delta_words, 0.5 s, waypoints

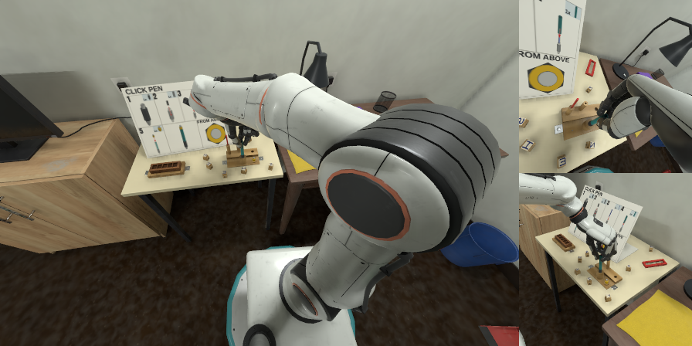R -75 477 538, -1 100 0, 52 1 85, 2, tips 21 54 176, 33 76 177, 9 77 178, -14 60 79, -31 59 72. Base. Camera 605, 0 78 62, 100 0 0

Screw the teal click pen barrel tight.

R left 2 down 3 away 3 tipnear 1 cw 57 tipright 1 close 2t501511497i499495498m500494497r500500500l501500500 B500500500
